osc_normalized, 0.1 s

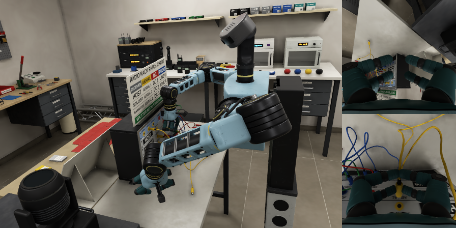R 432 -129 997, 1 0 -100, 0 100 0, 0, tips 19 -5 108, 19 6 108, -19 12 108, -19 -12 107. L 316 364 1044, 34 -43 -84, 79 61 0, 21, tips 19 18 109, 19 -19 109, -19 -19 109, -19 19 109. Base. Camera -38 997 1607, 35 -85 -38, -93 -35 -8

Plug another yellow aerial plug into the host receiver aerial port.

[0.020, 0.005, -0.004, 0.000, 0.000, 0.000, 1.00, 0.000, 0.000, 0.000, 0.000, 0.000, 0.000, 0.000, 0.000, 0.000, 0.000, 0.000, 0.000, -0.002, 0.001, 0.000, 0.000, 0.000, 0.000, 0.63, 0.000, 0.000, 0.000, 0.000, 0.000, 0.000, 0.000, 0.000, 0.000, 0.000, 0.000, 0.000, 0.000, 0.000, 0.000]
